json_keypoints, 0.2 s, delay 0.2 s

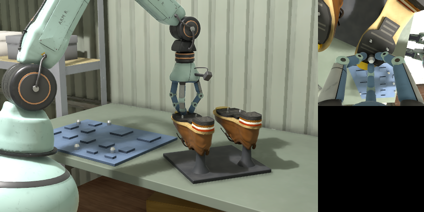R 409 -186 951, 0 0 -100, -80 60 0, 24, tips 0 -20 147, 17 10 147, -17 10 146. Base. Camera -780 -982 1295, 78 59 -23, 60 -80 -1
{"arm": {"points": [408.8, -185.9, 1071.3, 426.5, -199.0, 951.4, 391.4, -172.8, 951.3], "thumb": [0.0, -20.2, 147.0], "index": [16.8, 10.2, 146.9], "middle": [-17.3, 9.7, 146.3]}, "base": [0.0, 0.0, 0.000]}

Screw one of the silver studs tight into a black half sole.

{"arm": {"points": [408.8, -185.9, 1071.5, 422.0, -196.3, 951.5, 396.1, -175.5, 951.4], "thumb": [0.0, -14.2, 147.0], "index": [11.8, 7.1, 146.9], "middle": [-13.3, 7.7, 147.3]}}
